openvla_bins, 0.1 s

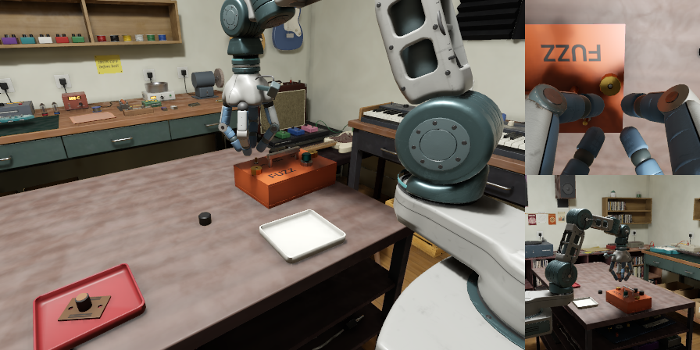R -30 -70 694, 3 91 41, -98 -5 17, 30, tips 0 -25 157, 25 0 158, 0 24 157, -25 0 157. Base. Camera 1222, -3 -91 -41

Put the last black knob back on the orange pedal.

116 135 112 128 128 128 49 128 128 128 128 128 128 128 128 128 128 128 128 128 128 128
